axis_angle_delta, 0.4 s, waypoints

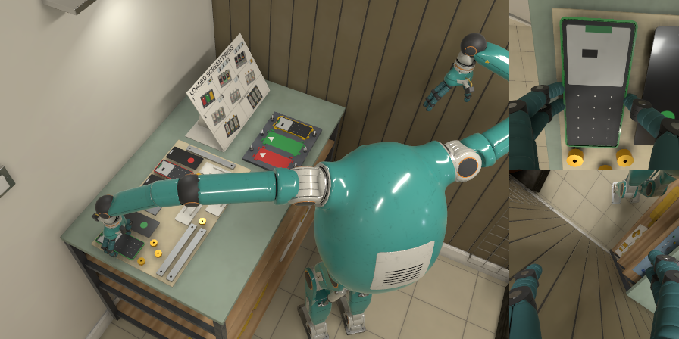R 267 -350 1153, 0 0 -100, 0 100 0, 126, tips 0 -75 146, 12 74 147, -12 74 147. L 180 833 824, 4 5 -100, 75 -66 0, 71, tips 0 45 145, 12 -43 146, -12 -43 146. Base. Camera -711 571 2262, 60 -15 -79, -23 -97 0

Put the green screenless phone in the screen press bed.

right position: 0.0 0.0 0.0
left position: 0.5 -0.9 4.8; gripper: 5.6; thumb: 0.0 -1.9 -0.2; index: 0.0 1.5 -0.1; middle: 0.0 1.5 -0.1
